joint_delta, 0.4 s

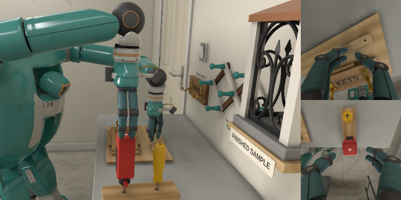R joints 96 65 -65 71 -85 103 -89, 553 -326 253, -1 -2 -100, 47 -88 1, 74, tips 0 -46 146, 12 45 146, -12 45 147. L joints 88 37 -73 77 -96 86 -37, 529 82 63, -1 2 -100, -10 -99 -2, 18, tips 0 18 145, 12 -17 147, -12 -17 147. Torso joints 472. Base. Camera 758 -889 471, -24 94 -25, 96 26 4

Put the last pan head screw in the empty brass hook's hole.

R500500500499500500500501t500500500i500500500m500500500 L493494495471493488476501t500499500i500500500m500500500 B500500500
